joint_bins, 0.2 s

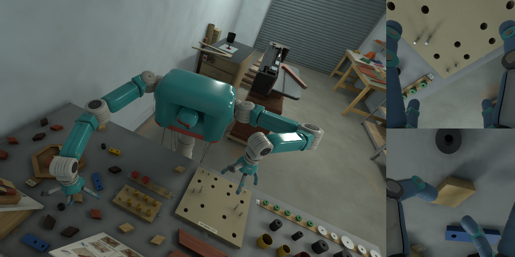R joints 72 40 -65 43 -99 84 6, 612 -339 40, -1 0 -100, -98 -19 1, 41, tips 0 -27 112, 96 0 109, 0 27 111, -96 0 109. L joints 87 81 -68 118 -73 93 -33, 389 308 238, 0 1 -100, 0 -100 -1, 126, tips 0 73 123, 73 0 123, 0 -73 123, -73 0 123. Torso joints 474. Base. Camera 923 103 893, -75 -6 -66, -25 95 19

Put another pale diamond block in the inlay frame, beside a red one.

127 125 127 123 128 125 125 82 128 128 128 128 128 128 128 128 128 128 128 128 128 128 128 128 128 128 128 255 128 128 128 128 128 128 128 128 128 128 128 128 128 128 128 128
